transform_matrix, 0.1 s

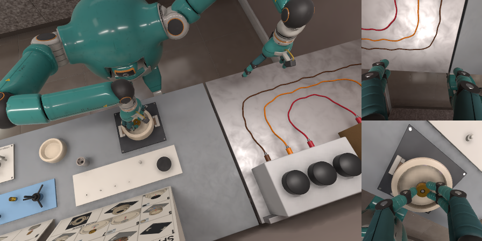R 384 -19 67, 1 -4 -100, 61 -79 4, 17, tips 0 -17 144, 12 16 146, -12 17 146. L 387 484 207, 0 0 -100, 0 -100 0, 126, tips 0 75 145, 12 -74 147, -12 -74 147. Base. Camera 727 82 840, -35 8 -93, 29 96 -3
right matrix: 0.794 0.608 0.011 0.384 0.608 -0.793 -0.045 -0.019 -0.019 0.042 -0.999 0.067; gripper: 0.017; thumb: 0.000 -0.017 0.144; index: 0.012 0.016 0.146; middle: -0.012 0.017 0.146
left matrix: 1.000 0.000 0.000 0.387 0.000 -1.000 0.000 0.484 0.000 0.000 -1.000 0.207; gripper: 0.126; thumb: 0.000 0.075 0.145; index: 0.012 -0.074 0.147; middle: -0.012 -0.074 0.147
base: 0.000 0.000 0.000

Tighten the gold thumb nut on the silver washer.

right matrix: 0.937 0.349 -0.003 0.384 0.349 -0.936 -0.046 -0.020 -0.019 0.042 -0.999 0.067; gripper: 0.002; thumb: 0.000 0.011 0.129; index: 0.012 -0.005 0.136; middle: -0.012 -0.007 0.136
left matrix: 1.000 0.000 0.000 0.387 0.000 -1.000 0.000 0.483 0.000 0.000 -1.000 0.207
